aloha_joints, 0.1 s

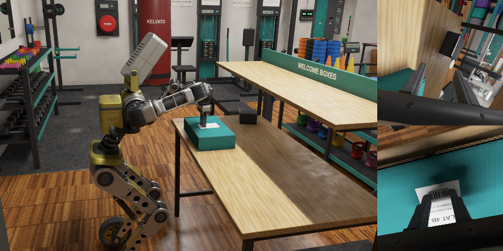R joints 110 2 -108 77 114 -79 71, 445 49 91, 0 0 -100, 1 100 0, 35. L joints 26 35 2 127 31 -91 -72, 509 309 156, 85 -1 -53, 53 0 85, 50. Torso joints 256. Base. Camera -114 -1794 750, 24 91 -33, 97 -24 2
[0.456, 0.607, 0.040, 2.216, 0.538, -1.586, -1.248, 0.46, 1.921, 0.028, -1.880, 1.344, 1.991, -1.379, 1.232, 0.32, 0.256, 0.000, 0.000, 0.000]

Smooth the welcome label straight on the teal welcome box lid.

[0.459, 0.608, 0.038, 2.213, 0.539, -1.586, -1.249, 0.46, 1.903, 0.016, -1.882, 1.293, 1.984, -1.386, 1.196, 0.32, 0.256, 0.000, 0.000, 0.000]
